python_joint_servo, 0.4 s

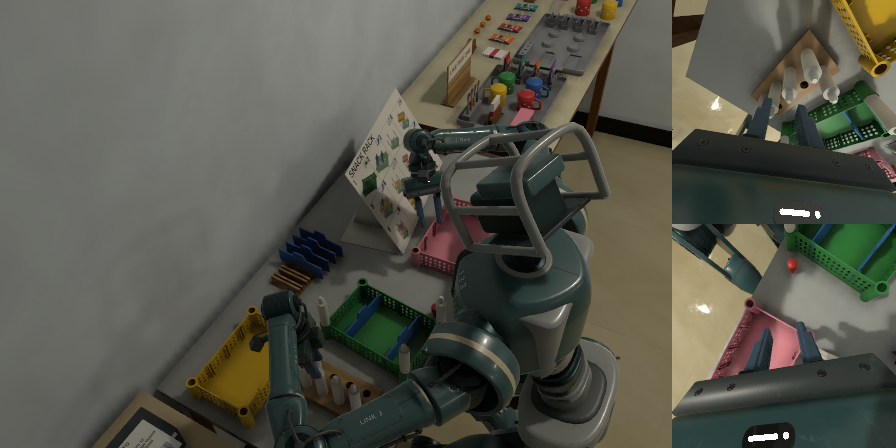R joints 70 69 -62 114 -61 100 -83, 330 -245 166, -35 38 -85, 74 67 -1, 34. L joints 95 62 -90 115 -74 95 -97, 371 247 148, -19 -10 -98, 49 -87 -1, 34. Torso joints 265. Base. Camera -150 789 1291, 43 -57 -70, -85 -52 -10
right.servo_j([1.225, 1.197, -1.083, 1.983, -1.062, 1.737, -1.448])
right.gripper.move(0.034)
left.servo_j([1.654, 1.081, -1.567, 1.998, -1.293, 1.661, -1.690])
left.gripper.move(0.034)
torso.move(0.265)
base.move(0.000, 0.000, 0.000)

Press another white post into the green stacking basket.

right.servo_j([1.222, 1.197, -1.085, 1.982, -1.065, 1.735, -1.450])
left.servo_j([1.613, 1.075, -1.623, 2.001, -1.348, 1.571, -1.694])
torso.move(0.267)
